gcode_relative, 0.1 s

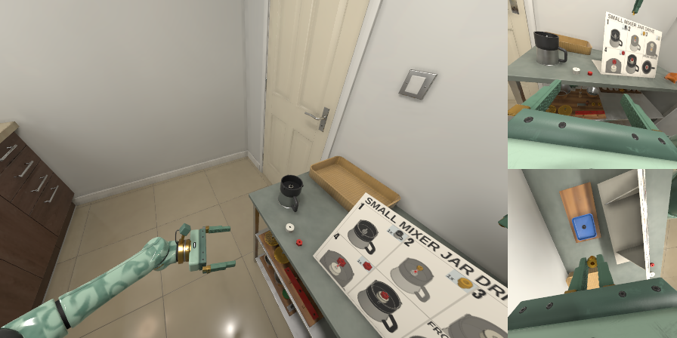R 380 -556 332, 1 -1 -100, -49 87 -1, 17. L 399 101 109, 27 -94 -20, -96 -28 1, 110. Base. Head 3 40. Camera 125 4 670, 76 4 -64, 5 -100 0

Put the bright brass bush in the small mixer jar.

T1 G91 G1 X0.8 Y22.4 Z0.7 A0.3 B0.0 C6.6 S0.0
